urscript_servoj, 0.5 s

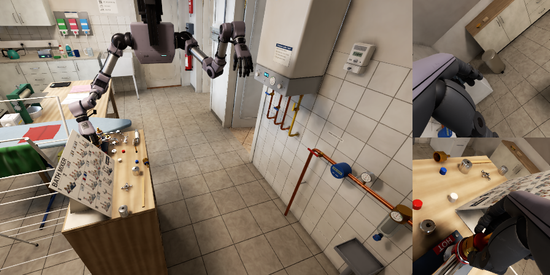R joints 4 33 91 50 -62 -28, 491 -429 111, -1 0 -100, 91 42 -1, 27, tips 15 26 125, 22 70 126, 5 68 126, -11 40 66, -27 38 59. L joints 57 26 95 27 -115 3, 593 425 530, 0 0 -100, -100 0 0, 96, tips 15 12 123, 26 -105 124, 5 -106 125, -16 -106 122, -40 -102 103. Torso joints 765. Base. Camera 1602 -21 831, -80 22 -57, 25 97 3
servoj([0.0770, 0.5828, 1.5839, 0.8728, -1.0827, -0.4901]) # right
rq_move(182) # right
set_thumb([0.015, 0.026, 0.125]) # right
set_index([0.022, 0.070, 0.126]) # right
set_middle([0.005, 0.068, 0.126]) # right
set_ring([-0.011, 0.040, 0.066]) # right
set_little([-0.027, 0.038, 0.059]) # right
servoj([0.9939, 0.4613, 1.6607, 0.4779, -1.9991, 0.0440]) # left
rq_move(0) # left
set_thumb([0.015, 0.012, 0.123]) # left
set_index([0.026, -0.105, 0.124]) # left
set_middle([0.005, -0.106, 0.125]) # left
set_ring([-0.016, -0.106, 0.122]) # left
set_little([-0.040, -0.102, 0.103]) # left
set_torso([0.765])
set_base([0.000, 0.000, 0.0000])

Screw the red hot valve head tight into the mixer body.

servoj([0.0310, 0.5328, 1.6417, 0.6491, -1.0303, -0.1842]) # right
rq_move(229) # right
set_thumb([0.016, 0.038, 0.121]) # right
set_index([0.021, 0.060, 0.124]) # right
set_middle([0.005, 0.061, 0.123]) # right
set_ring([-0.011, 0.040, 0.061]) # right
set_little([-0.027, 0.038, 0.056]) # right
set_base([0.000, 0.000, 0.0001])
